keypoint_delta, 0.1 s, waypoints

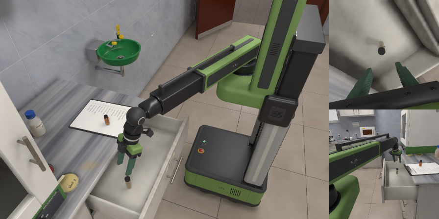R -184 870 602, -26 94 -22, 63 0 -78, 58. Camera 1032, -1 67 74, 100 2 0

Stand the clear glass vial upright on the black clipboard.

R502551501496498498496498498
